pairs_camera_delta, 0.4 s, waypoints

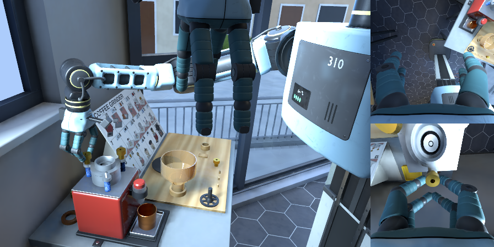R -289 80 726, -13 89 43, -24 39 -89, 18, tips 18 -17 130, 19 18 130, -19 5 127, -19 -6 127. L 25 -30 307, -3 91 42, -17 -42 89, 112, tips 19 66 131, 19 -66 131, -19 -66 131, -19 66 131. Base. Camera 605, 3 -91 -42

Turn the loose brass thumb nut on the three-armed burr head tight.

R: position x=+4 y=-3 z=+7 rotation rx=-0.8 ry=+27.9 rz=+12.6 grip=+12 thumb thumb_x=+0 thumb_y=-7 thumb_z=+0 index index_x=+0 index_y=+7 index_z=+0 middle middle_x=+0 middle_y=+9 middle_z=+1 ring ring_x=+0 ring_y=-9 ring_z=+1 | L: position x=+0 y=+1 z=+0 | base forward=+0 left=+0 turn_left=+0.0
